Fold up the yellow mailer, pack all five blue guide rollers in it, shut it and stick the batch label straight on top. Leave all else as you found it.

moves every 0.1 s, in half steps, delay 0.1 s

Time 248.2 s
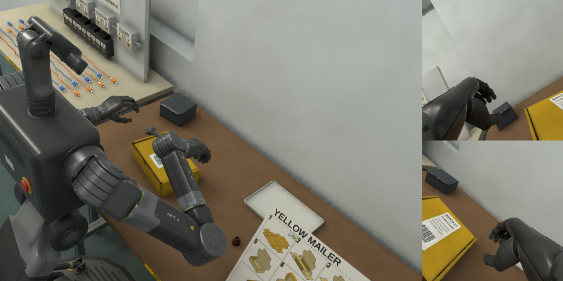C541 R510746509513598515565480574034t515522625i521571625m504571626r487572621l473574609e520732417 L452745564566561543452579461030t515476624i521431625m504431625r487430622l473429610e332730556

done
